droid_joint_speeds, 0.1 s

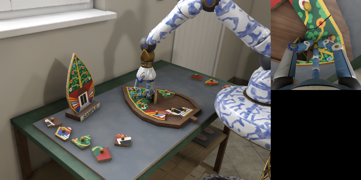R joints -27 49 -9 91 10 43 21, 532 180 52, -3 -1 -100, 99 -15 -3, 16, tips 0 -18 147, 13 7 146, -14 7 146. Torso joints 509. Base. Camera -149 1094 653, 56 -69 -45, -75 -65 6

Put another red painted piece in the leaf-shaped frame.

[-0.02, -0.18, -0.03, 0.02, -0.03, 0.16, 0.02, 0.81, 0.000, 0.000, 0.000, 0.000, 0.000, 0.000, 0.000, 0.000, 0.000, 0.000, 0.000, 0.000, 0.00]
